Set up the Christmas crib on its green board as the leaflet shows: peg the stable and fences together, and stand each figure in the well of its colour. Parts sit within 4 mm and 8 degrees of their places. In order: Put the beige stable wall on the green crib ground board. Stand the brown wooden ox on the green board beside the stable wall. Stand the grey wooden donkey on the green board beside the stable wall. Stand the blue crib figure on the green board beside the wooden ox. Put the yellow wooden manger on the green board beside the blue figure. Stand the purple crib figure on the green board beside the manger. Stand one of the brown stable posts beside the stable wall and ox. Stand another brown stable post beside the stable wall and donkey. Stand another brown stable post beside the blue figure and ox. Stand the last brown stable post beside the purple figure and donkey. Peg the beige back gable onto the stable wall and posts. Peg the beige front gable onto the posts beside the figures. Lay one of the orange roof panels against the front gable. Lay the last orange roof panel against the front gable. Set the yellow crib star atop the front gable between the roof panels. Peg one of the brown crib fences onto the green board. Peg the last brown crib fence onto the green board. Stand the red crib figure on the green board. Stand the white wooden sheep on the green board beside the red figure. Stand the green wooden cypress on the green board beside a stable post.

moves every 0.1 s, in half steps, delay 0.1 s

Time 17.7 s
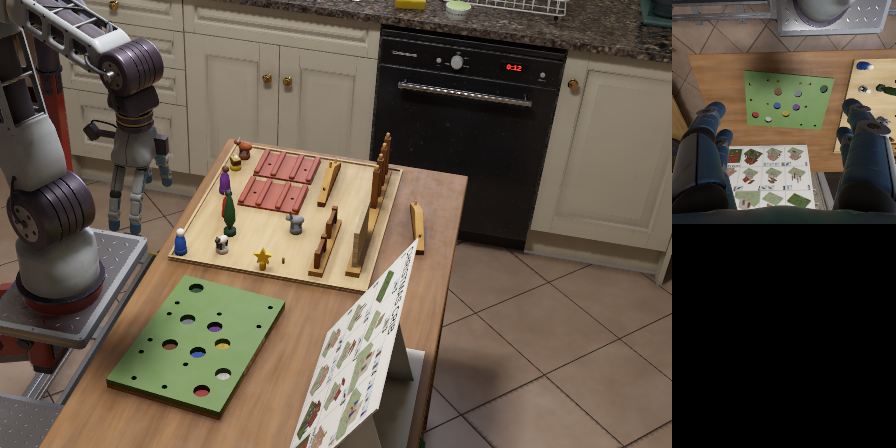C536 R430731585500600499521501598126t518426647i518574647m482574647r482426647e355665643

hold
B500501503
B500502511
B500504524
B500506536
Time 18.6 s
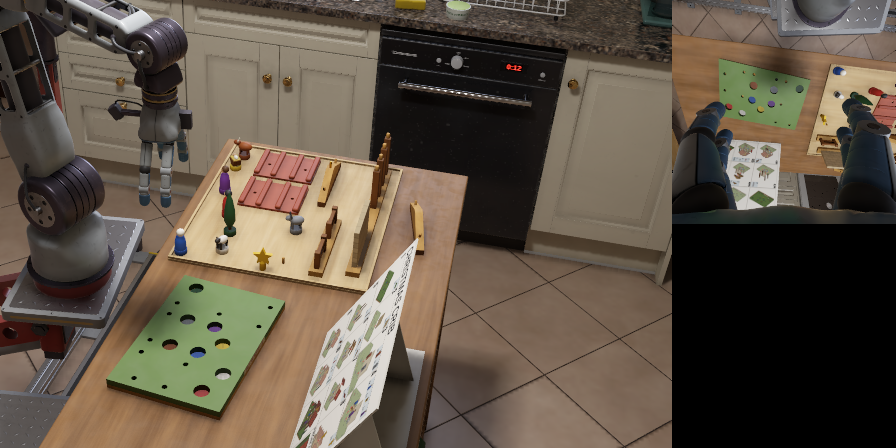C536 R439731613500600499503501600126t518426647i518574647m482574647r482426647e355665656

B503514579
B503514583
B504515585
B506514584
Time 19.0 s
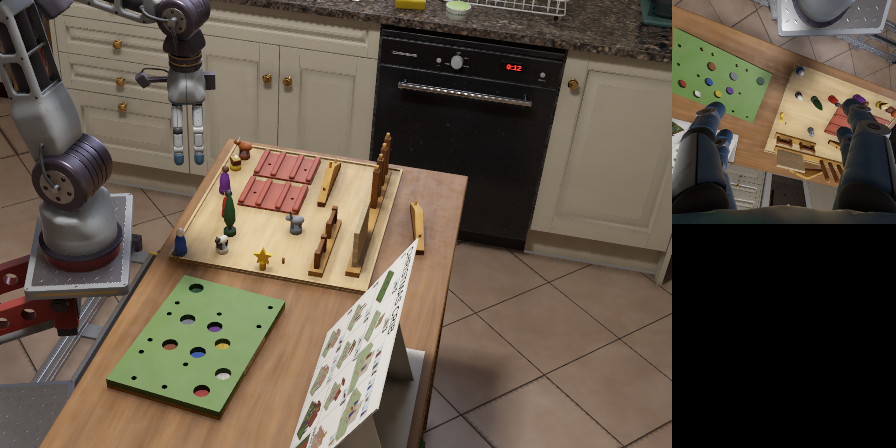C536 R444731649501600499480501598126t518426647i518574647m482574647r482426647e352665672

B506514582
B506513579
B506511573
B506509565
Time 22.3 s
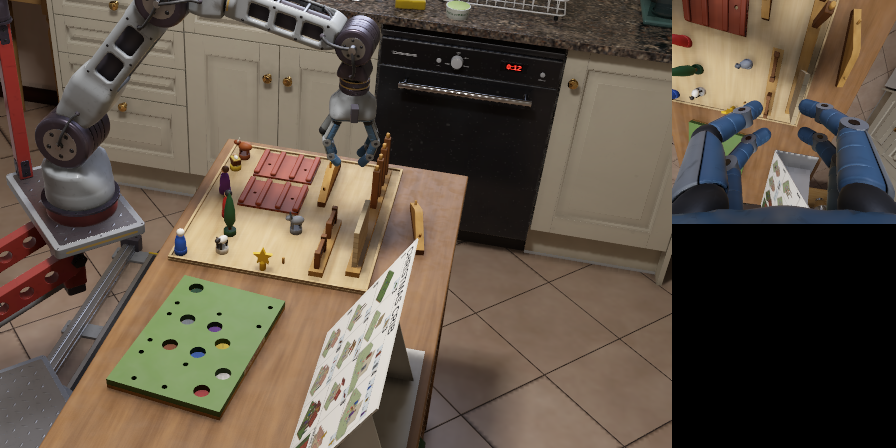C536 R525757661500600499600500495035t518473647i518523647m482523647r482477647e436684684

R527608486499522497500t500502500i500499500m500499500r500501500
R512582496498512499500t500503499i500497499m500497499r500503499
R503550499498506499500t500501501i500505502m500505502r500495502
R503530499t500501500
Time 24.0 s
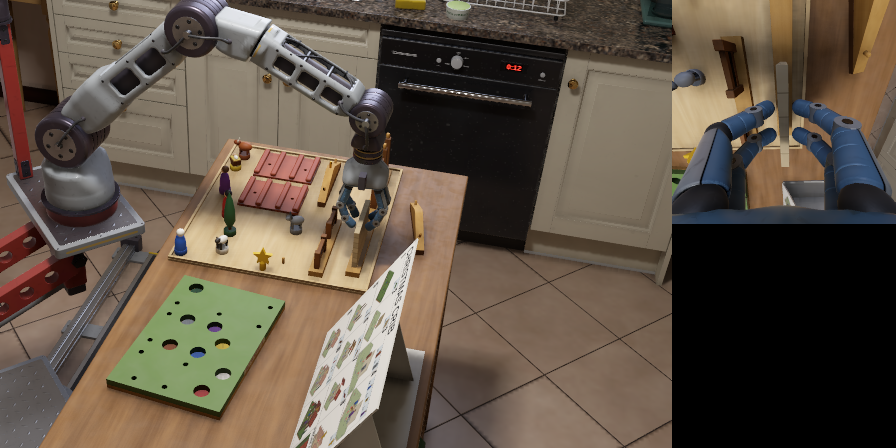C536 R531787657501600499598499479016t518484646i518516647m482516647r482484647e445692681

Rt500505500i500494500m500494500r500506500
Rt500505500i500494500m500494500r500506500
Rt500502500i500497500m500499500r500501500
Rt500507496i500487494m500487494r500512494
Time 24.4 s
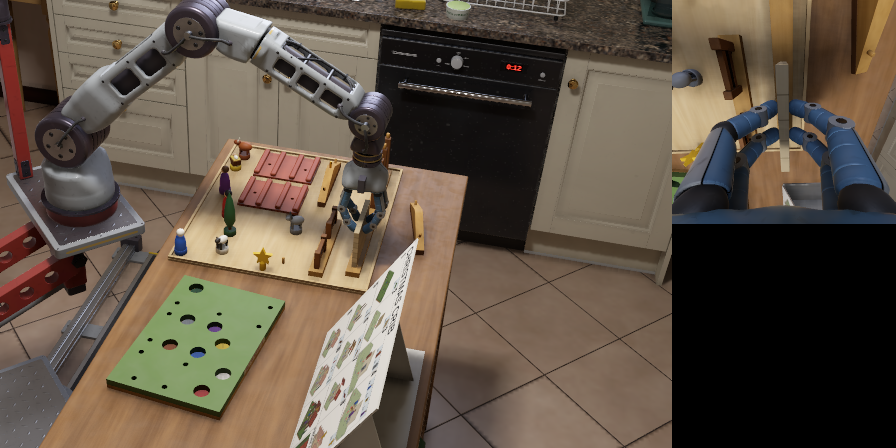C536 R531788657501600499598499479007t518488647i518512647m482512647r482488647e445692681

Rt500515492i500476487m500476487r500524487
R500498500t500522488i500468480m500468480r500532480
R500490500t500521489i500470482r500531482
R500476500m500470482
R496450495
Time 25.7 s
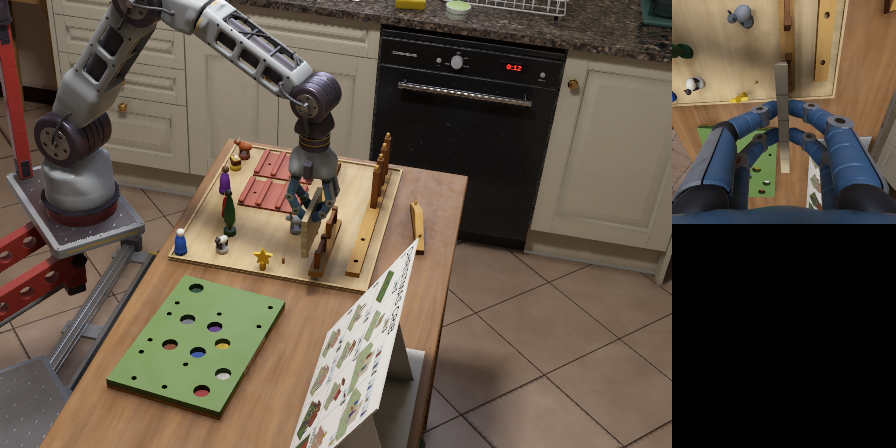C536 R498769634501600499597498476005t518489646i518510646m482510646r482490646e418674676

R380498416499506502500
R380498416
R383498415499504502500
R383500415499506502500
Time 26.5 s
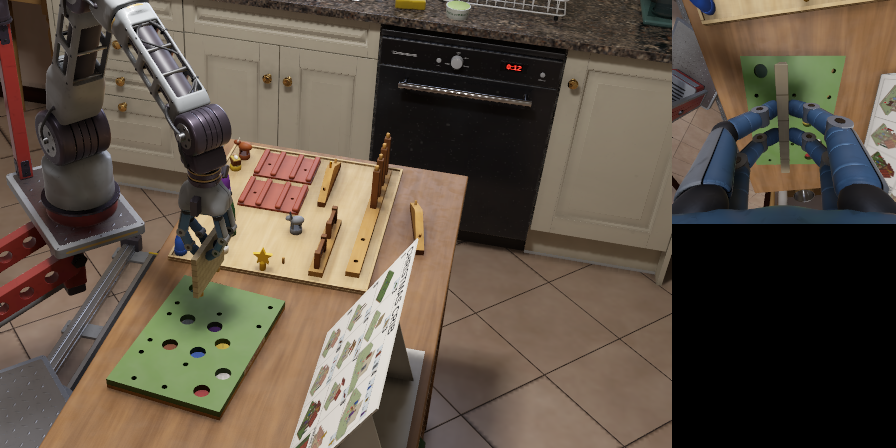C536 R449770600502600499595498470005t518489646i518510646m482510646r482490646e396668669

R399540427
R429554448
R459558471499502502500
R486546489
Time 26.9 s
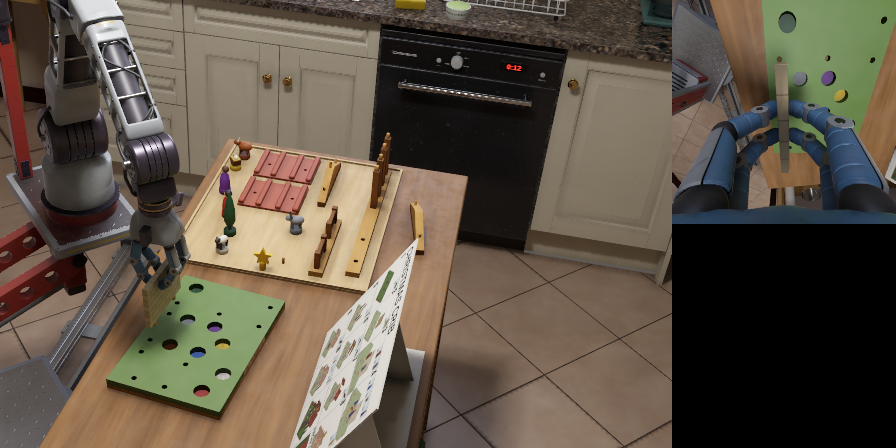C536 R434779589501600499595499469005t518489646i518510646m482510646r482490646e393670662

R497528498
R500510500
hold
hold
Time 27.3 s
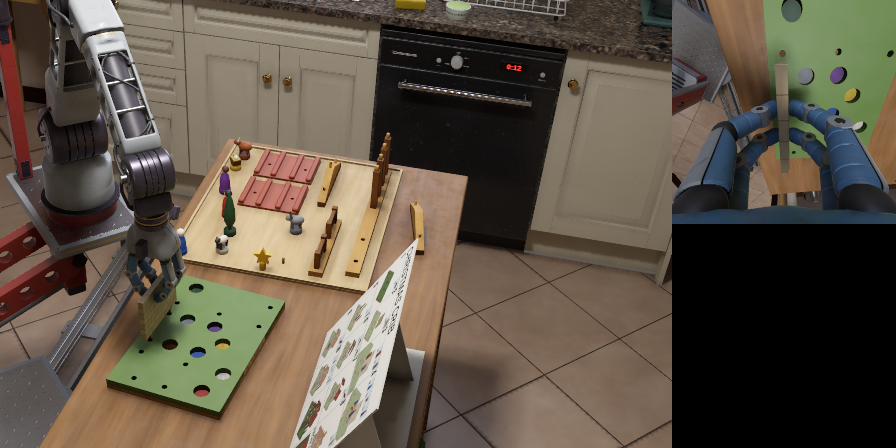C536 R433783589500600499595499468005t518489646i518510646m482510646r482490646e394671660

hold
R502500501
R503502499502500501500
R501504498
R500508500
R500510500
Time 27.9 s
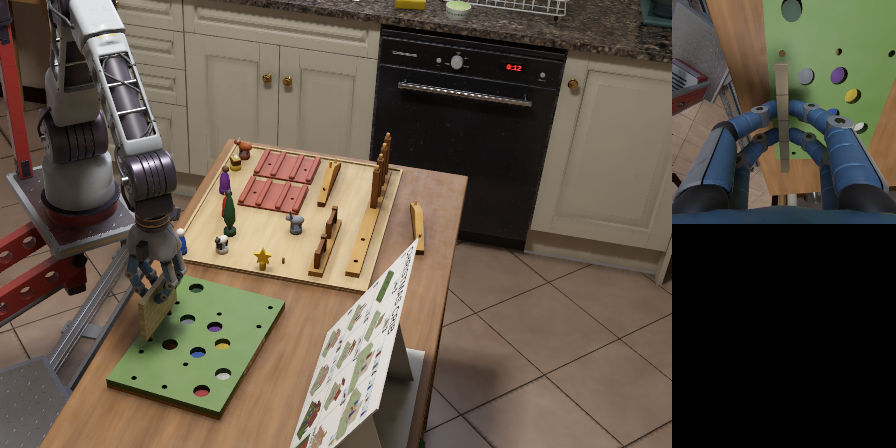C536 R433784589500600499595500468005t518489646i518510646m482510646r482490646e394671659

R500512500
R500510500
R500510500
R500512500
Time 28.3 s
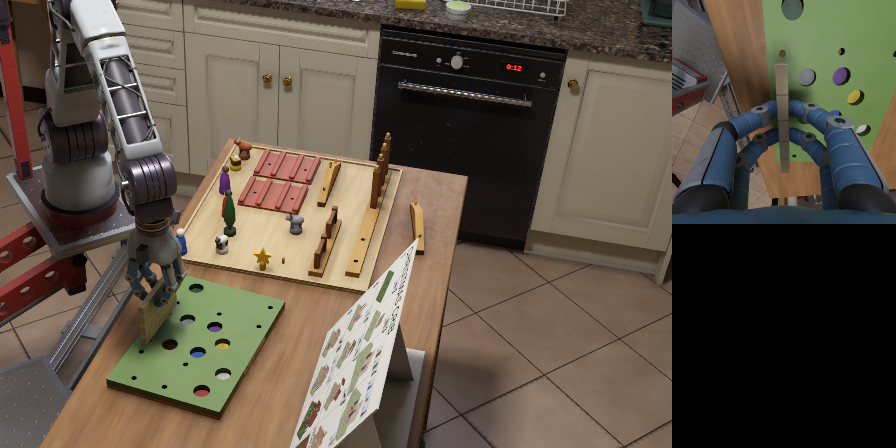C536 R433786589500600500595500468005t518489646i518510646m482510646r482490646e395672658

R500512500
R500508500
R500504500
hold
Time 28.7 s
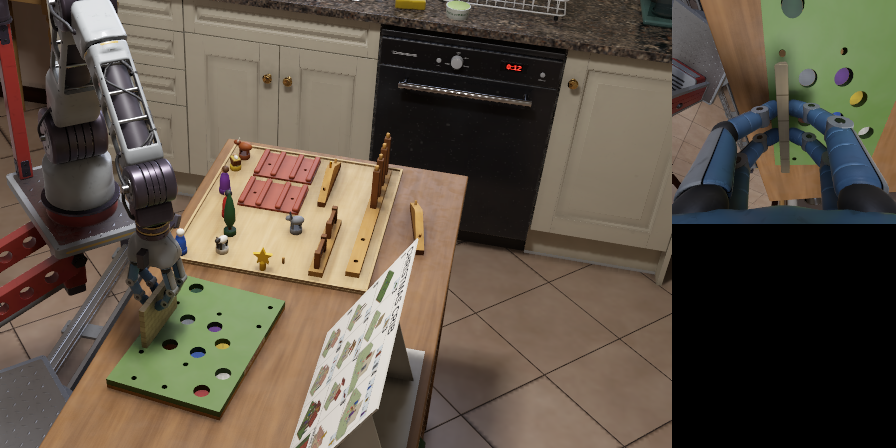C536 R433787589500600500595500468007t518488647i518511647m482512647r482488647e395672658

hold
Rt500511495i500484493m500484493r500516493
R500500500t500500501i500499500m500499500r500501500
Rt500499500i500501500m500501500r500499500
hold
Rt500500499i500500499m500500499r500500499
Rt500499499i500500499m500500499r500500499
Rt500495500i500505500m500505500r500495500
R500498500t500490500i500511500m500510500r500490500
R500492500t500488500i500513500m500513500r500486500
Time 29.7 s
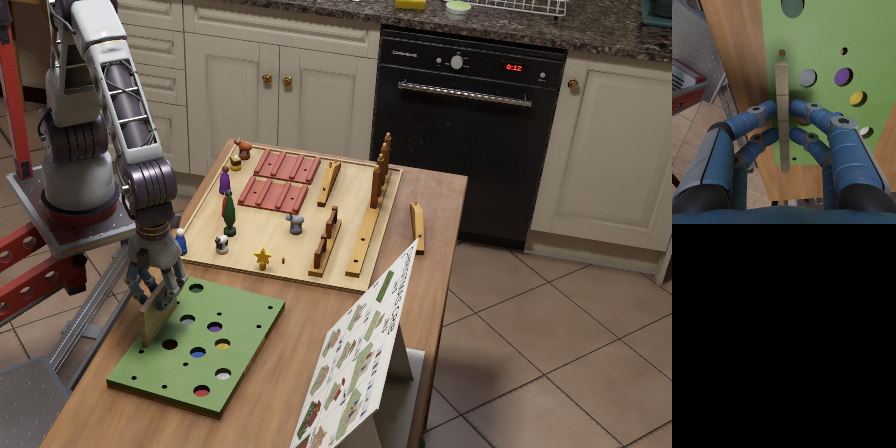C536 R433787589500600500595500468017t518483646i518516646m482516646r482484646e395672658

R501480503t500492500i500509500m500509500r500491500
R505460519500496500500
R514444543500490500500t500500501
R525454583500480500500
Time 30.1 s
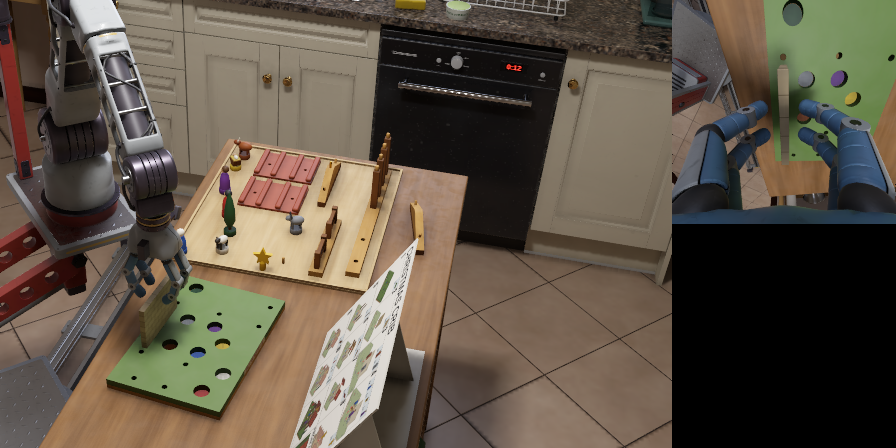C536 R434780593500600499596500471034t518475646i518525646m482525646r482475646e393670663

R535474615502472501500
R542490635502464501500
R543496638501460498500
R541500640501456498500
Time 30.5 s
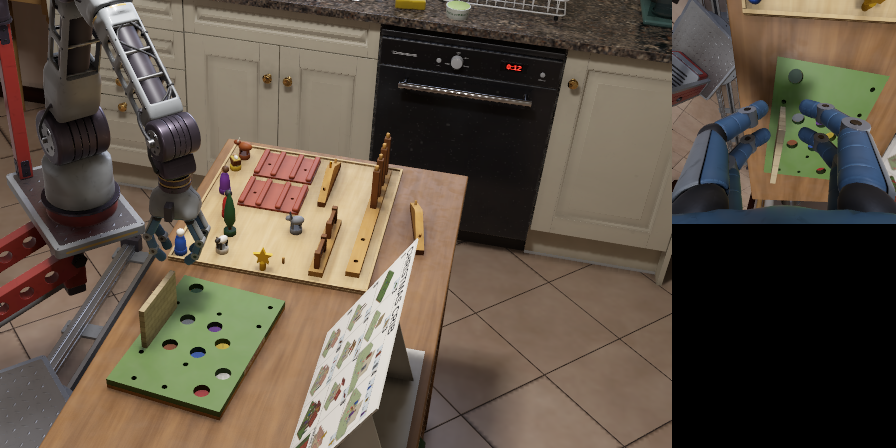C536 R442777617500600499600500494033t518475647i518525646m482525646r482475646e390664679

R541500640503454499500
R541500640503452499500
R536500641501452498500
R533500642501452498500
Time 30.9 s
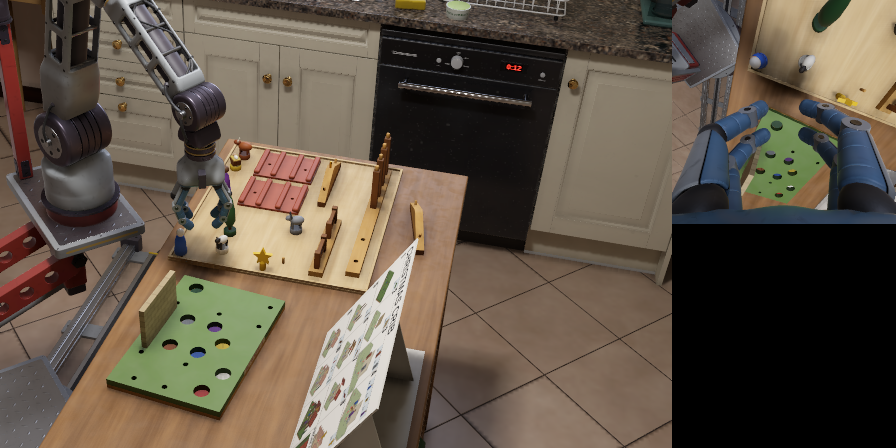C536 R451777646500600499597500526033t518475647i518525646m482525646r482475646e386662691

R530500643503452499500
R528500643503452499500
R524500646503452499500
R518502647503452499500
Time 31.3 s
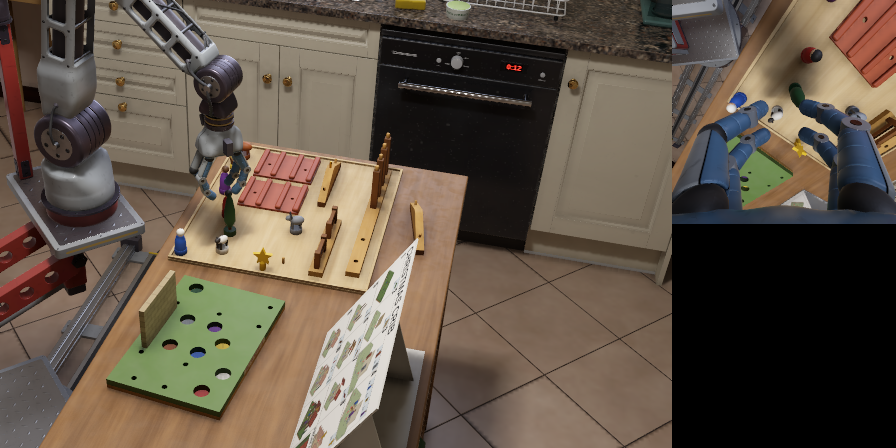C536 R456777674500600499583500556033t518475647i518525646m482525646r482475646e381661697

R514502647503454499500
R510500646501454498500
R507500647501454498500
R502500646502456501500
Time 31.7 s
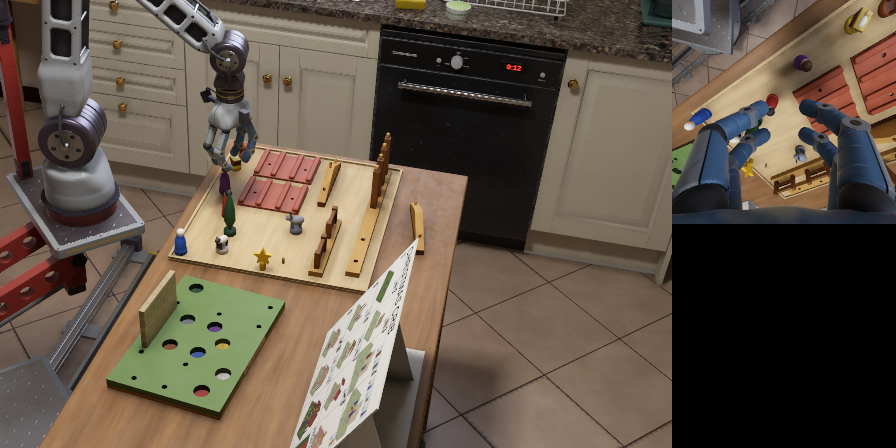C536 R459777704501600499561500580033t518475647i518525646m482525646r482475646e380661701

R500502647502458501500
R498506646503458499500
R494512644503460499500
R493532639503466502500
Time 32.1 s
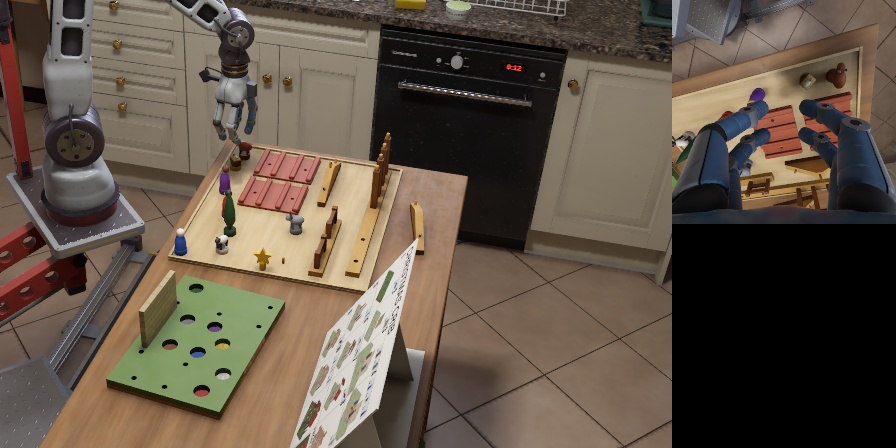C536 R458778733501600499536501593033t518475647i518525646m482525646r482475646e385662705

R496550626502472501500
R497562590502480501500
R499560551503488499500
R500548519
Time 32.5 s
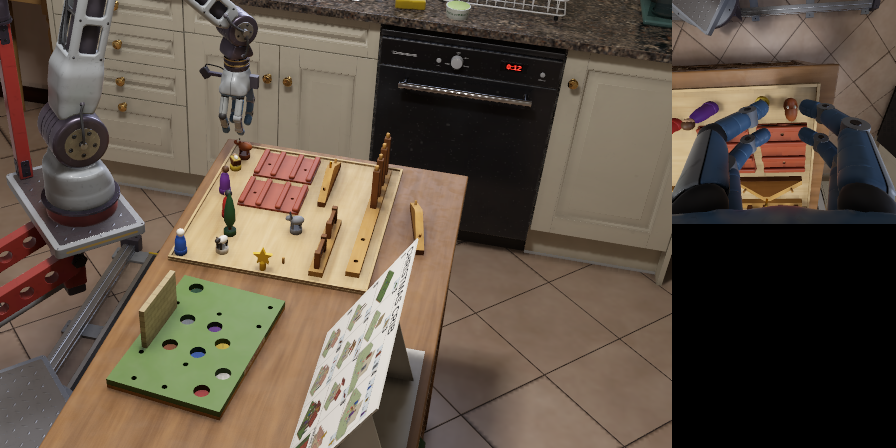C536 R458789752501600499521501598033t518475647i518525646m482525646r482475646e396664715

R500530507503498499500
R502512501
hold
hold
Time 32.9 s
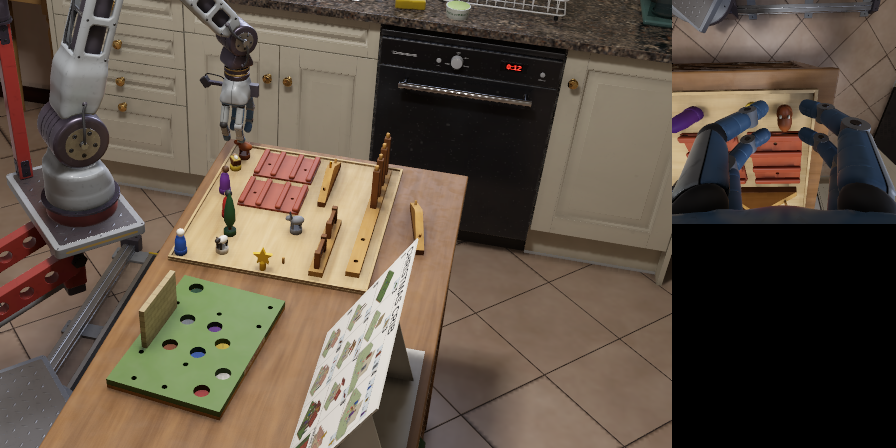C536 R458792753501600500520500598033t518475647i518525646m482525646r482475646e398665717

hold
R500510500
R502522501
R502534501
R500536500
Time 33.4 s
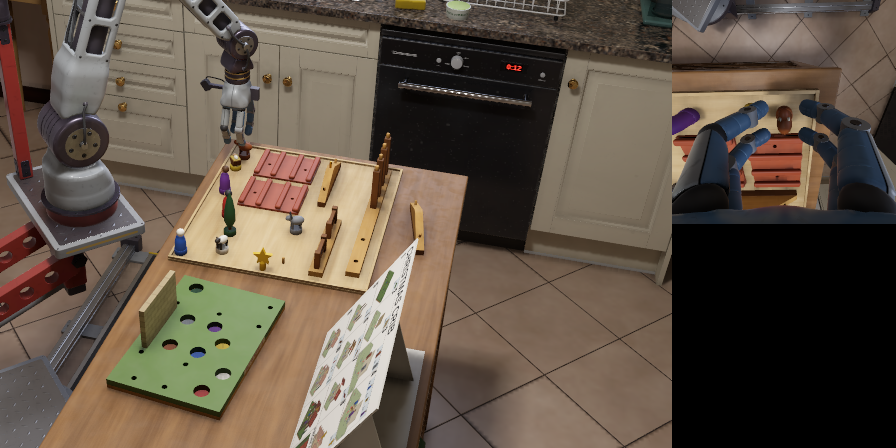C536 R458796753501600500520500598033t518475647i518525646m482525646r482475646e401666718

R500530500
R500520500
hold
R500504500
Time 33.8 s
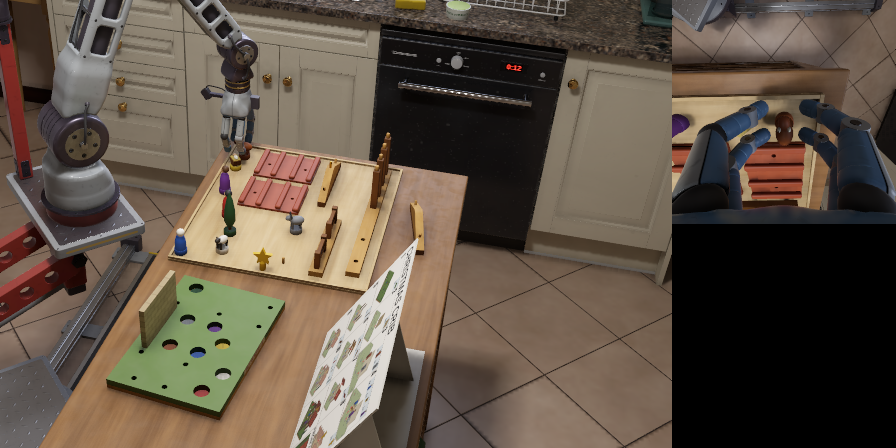C536 R458801753501600500520500598033t518475647i518525646m482525646r482475646e404668720

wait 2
Rm500497501r500503501
Rm500494499r500507499
Rm500493499
Rm500493498r500507498
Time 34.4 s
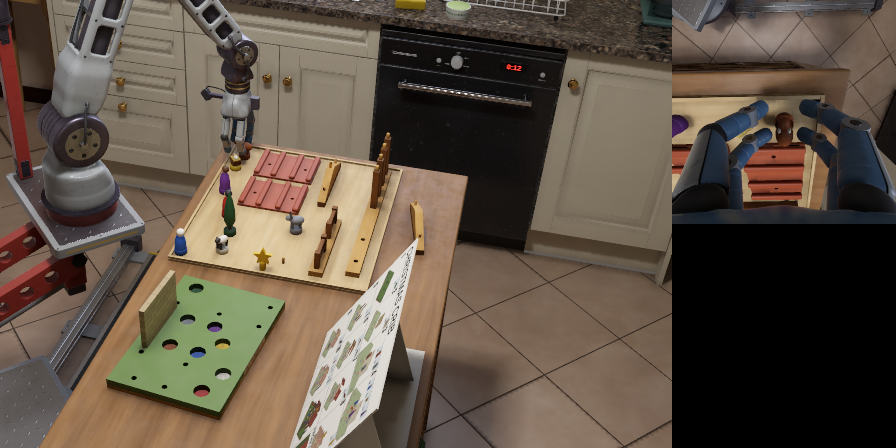C536 R458801753501600500520500598033t518475647i518525646m482521646r482480646e404668720

Rm500494498r500507498
Rm500494499
Rm500494498r500507498
Rr500506498
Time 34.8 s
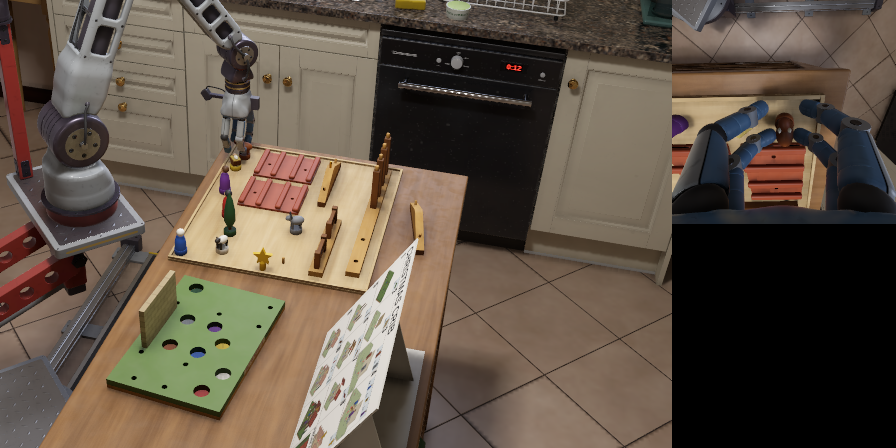C536 R458801753501600500520500598033t518475647i518525646m482518645r482483645e404668720

Rm500494498
hold
hold
R500490500500502500500
R500476500
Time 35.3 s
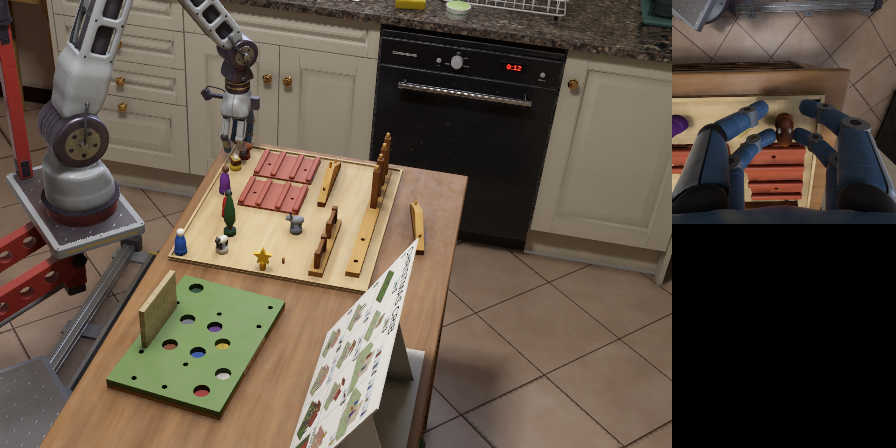C536 R458800753501600500521500598033t518475647i518525646m482518645r482483645e404667720

R500446493500506500500
R500422484500510500500
R501400456500520500500
R504396428500530500500
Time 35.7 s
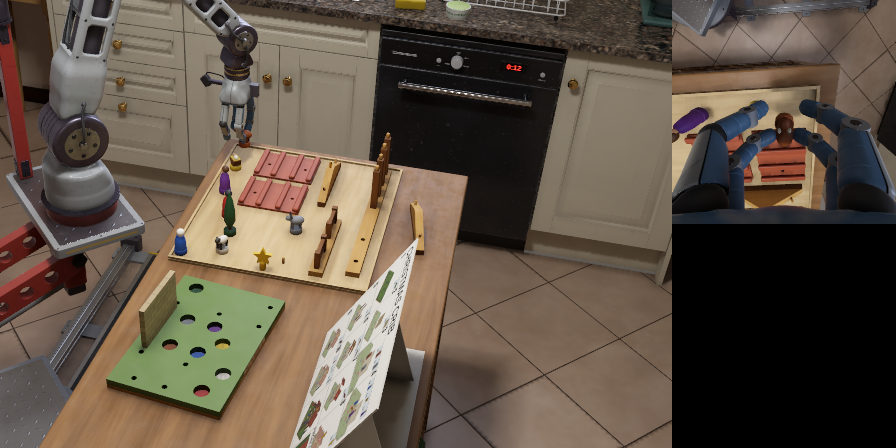C536 R458786749501600500528499596033t518475647i518525646m482518645r482483645e394664713

R504408397500542500500
R505430379499552502500
R505452365499560502500
R506468359497566501500
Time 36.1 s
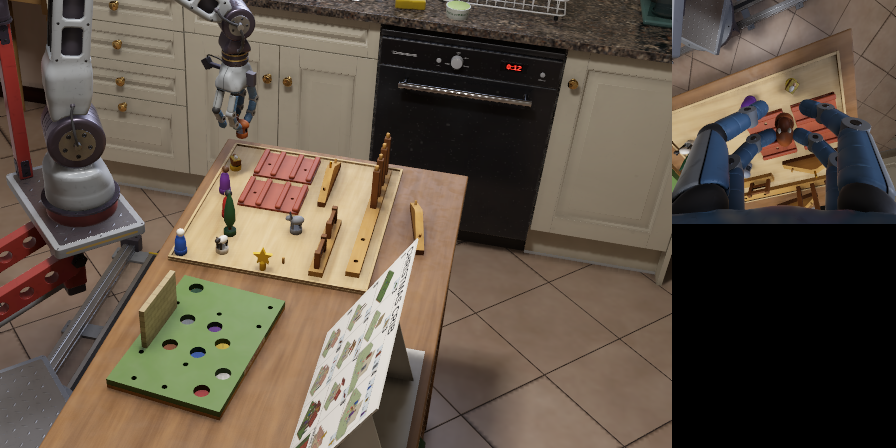C536 R459771726501600501558499581033t518475647i518525646m482518645r482483645e379661702

R506480356497572501500
R504490355497576501500
R500496353498580499500
R499500352497582501500
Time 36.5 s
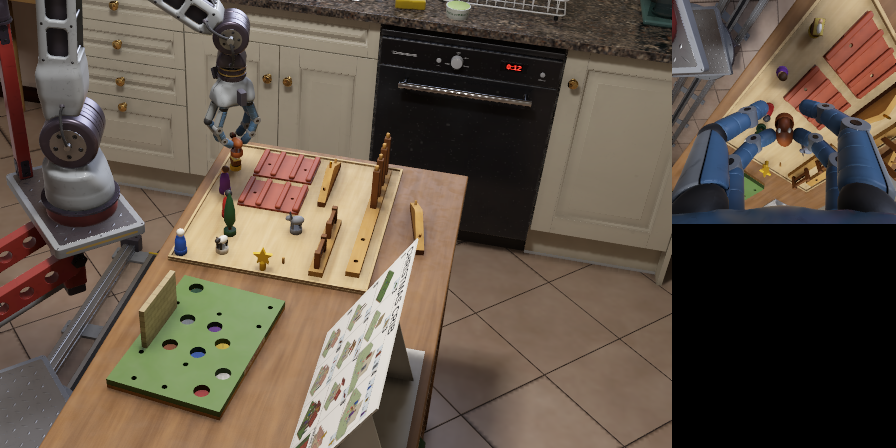C536 R459768697501600501591499542033t518475647i518525646m482518645r482483645e375661700

R496500352497582501500
R493502353497584501500
R490502354497586501500
R489502353497586501500
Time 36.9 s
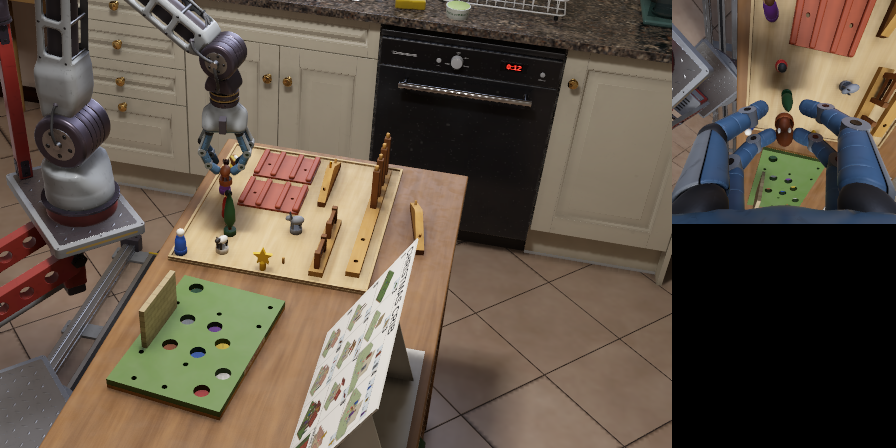C536 R457768668501600500599499485033t518475647i518525646m482518645r482483645e379661697

R487502352497586501500
R484502352497588501500
R484502352499588502500
R482502353497588501500
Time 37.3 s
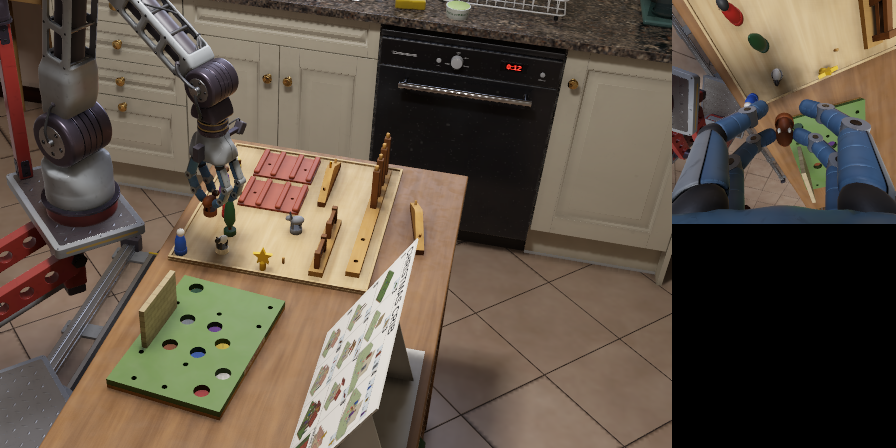C536 R454767638501600500573500432033t518475647i518525646m482518645r482483645e386662689

R480504352497586501500
R478506355497584501500
R479512354499580502500
R478520355499576502500
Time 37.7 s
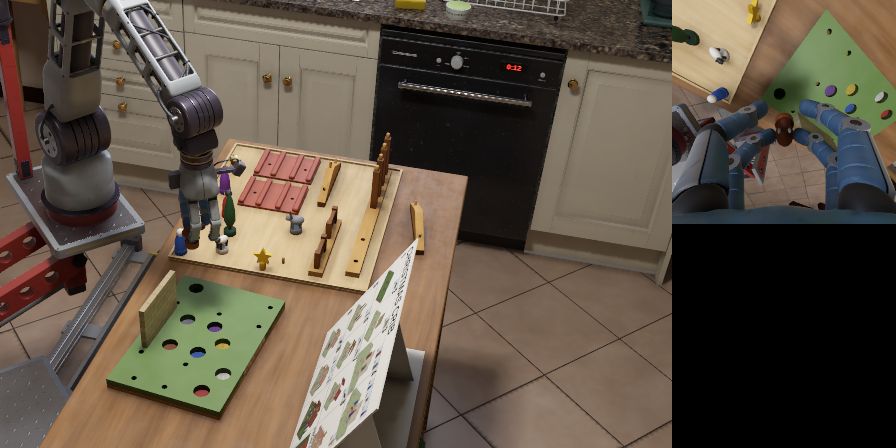C536 R449768610501600500523500403033t518475647i518525646m482518645r482483645e393666675

R478536358497568501500
R479554368497560501500
R485580386497550501500
R488598408498540499500
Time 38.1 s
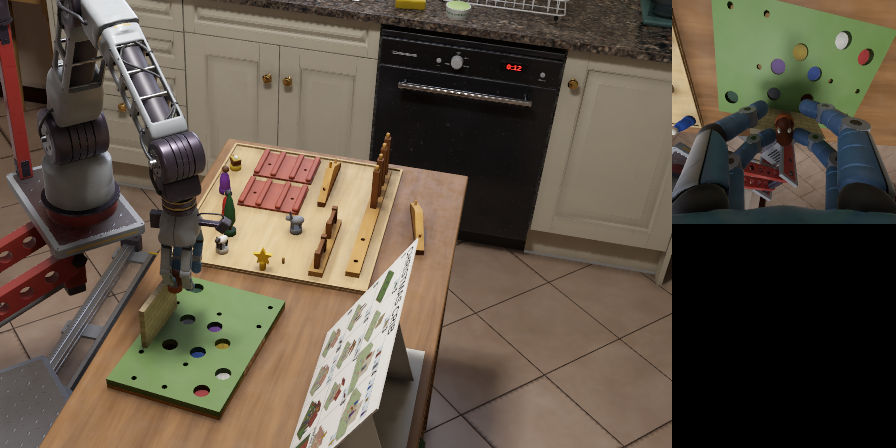C536 R445778583500600500481500402033t518475647i518525646m482518645r482483645e400674656

R493596442498524499500
R496580472497514501500
R501554491
R501532498
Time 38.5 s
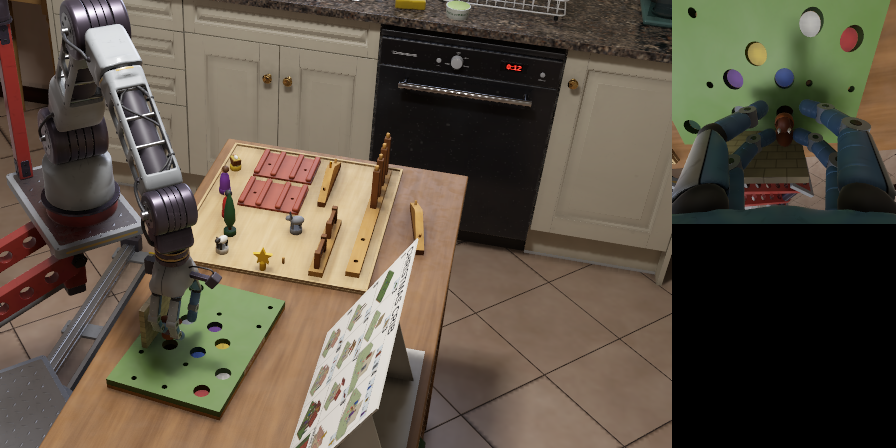C536 R444794575500600499469499405033t518475647i518525646m482518645r482483645e404681646

R500514500
hold
hold
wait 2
R501502503499498497500
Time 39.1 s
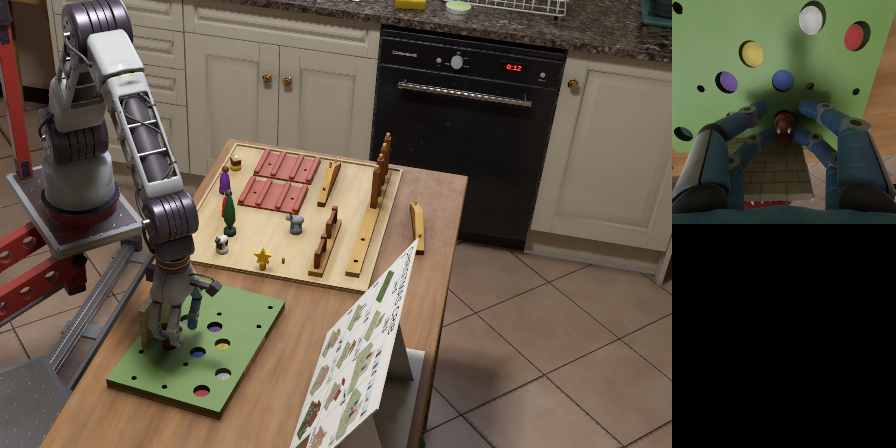C536 R444795575500600498469499405033t518475647i518525646m482518645r482483645e404682645

hold
R499504502
R500506500
R500508500
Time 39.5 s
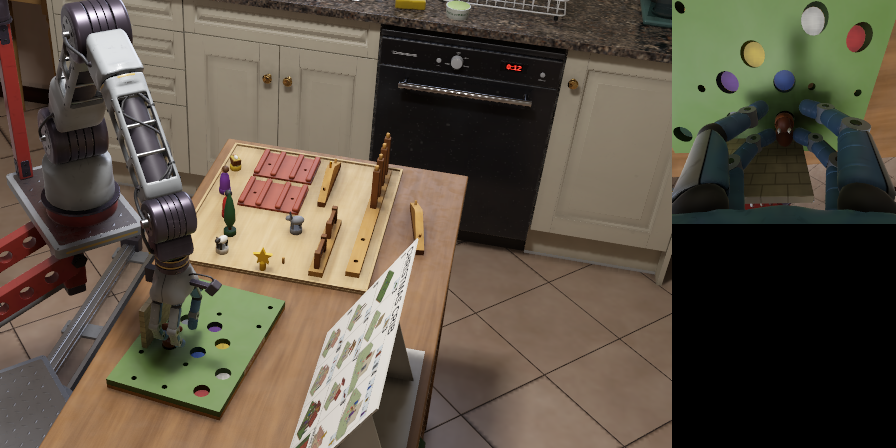C536 R444796576501600498470499405033t518475647i518525646m482518645r482483645e404682645

R500510500
R500510500
R500510500
R500508500
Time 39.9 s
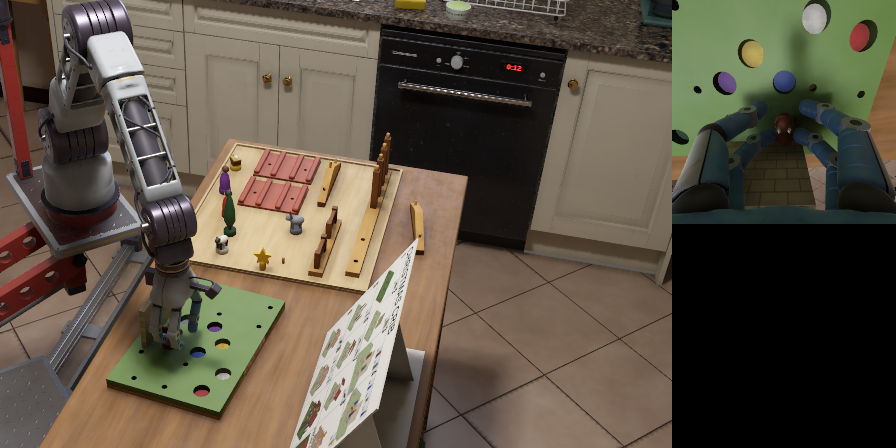C536 R444798576501600498470499405033t518475647i518525646m482518645r482483645e404682644

R500510500
R500510500
hold
R500502500
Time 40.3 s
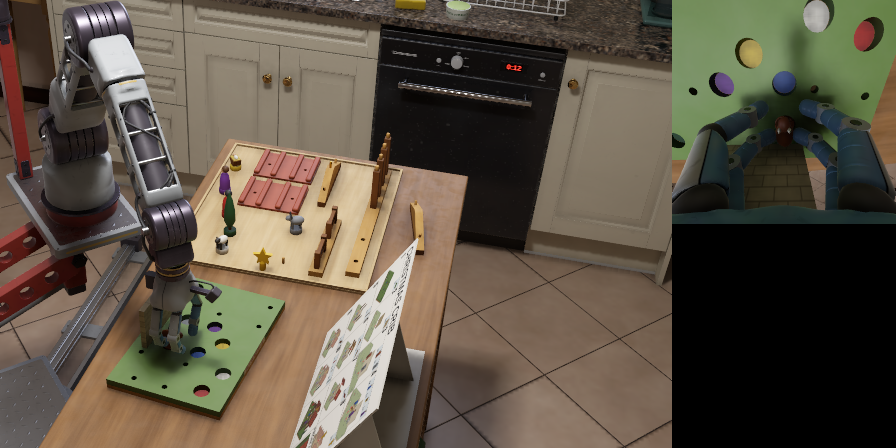C536 R444800576501600498470499405033t518475647i518525646m482518645r482483645e405683644

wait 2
Rm500497499r500503499
R500498500m500499500r500501500
Rt500499500i500501500m500501500r500499500
hold
Rt500498500i500502500m500501500r500499500
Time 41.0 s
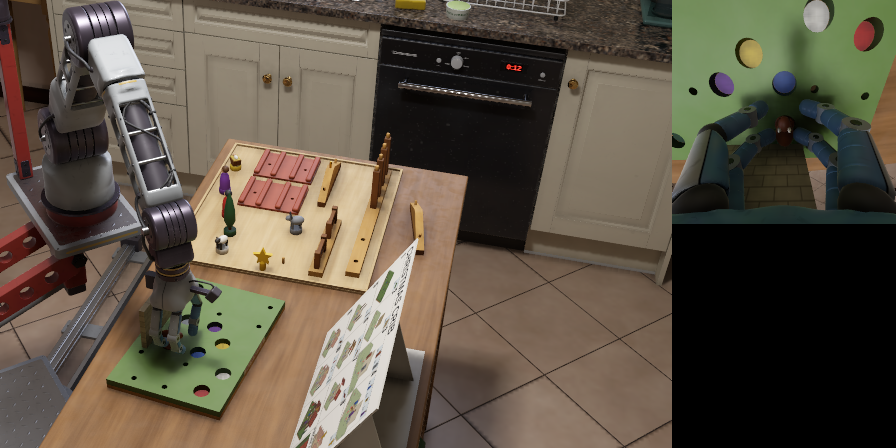C536 R444800576501600498470499405035t518475647i518526646m482519645r482481645e404683644

Rt500498500i500502500m500501500r500499500
R498492499t500498500i500502500m500502500r500498500
R501482503i500501500
R507462516500490500500i500499500m500505501r500494501
R516448535500476500500i500499500m500505501r500494501
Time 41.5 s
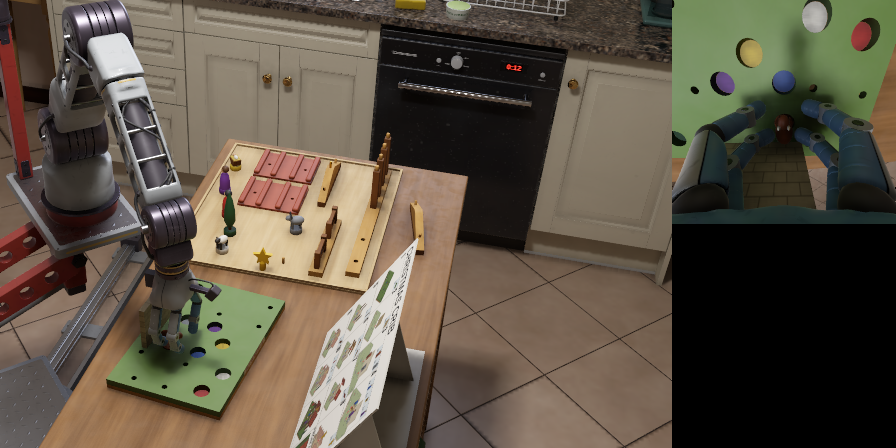C536 R444797576501600498470499405039t518473647i518527646m482521645r482480645e404681646

R531450565497450501500t500501500m500505501
R544468590497428501500
R548486599496414502500m500502500r500498500
R543494591496410502500
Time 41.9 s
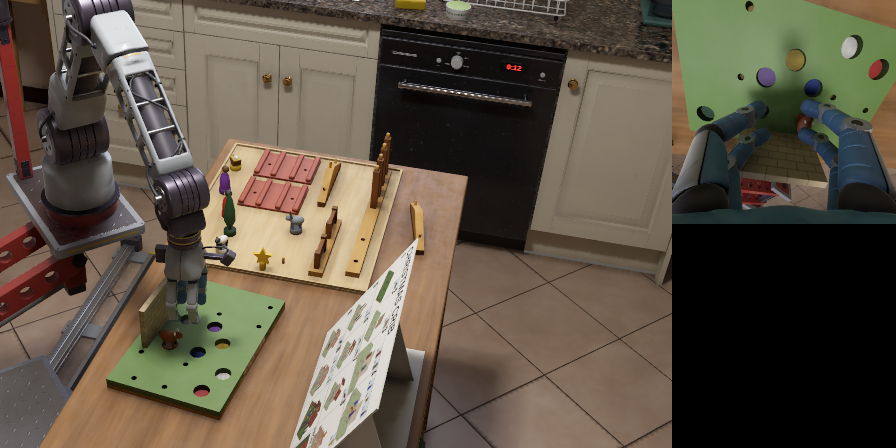C536 R451789590502600497508497400037t518473647i518527646m482526646r482475646e404675658

R540498585496410502500
R536500580496410502500
R535502577496410502500
R535500573496410502500
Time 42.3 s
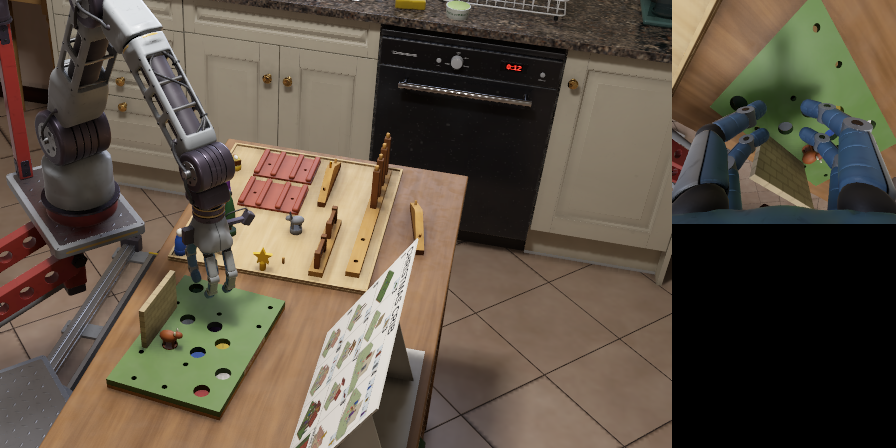C536 R459789607502600494565494424037t518473647i518527646m482526646r482473646e404671667

R535500570497410505500
R533498569497410505500
R531500568497410505500
R531500568495410504500
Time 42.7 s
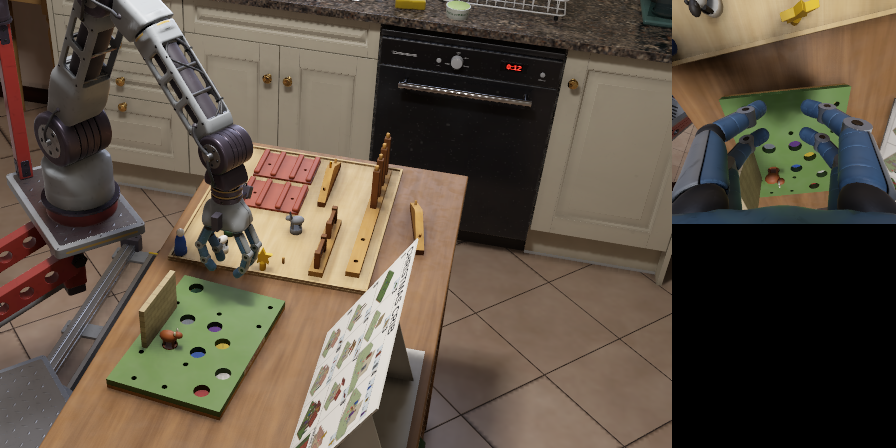C536 R466789621502600493597496478037t518473647i518527646m482526646r482473646e405670674

R531500568494410506500
R533500569496410507500
R533500569495410509500
R534500572495410509500
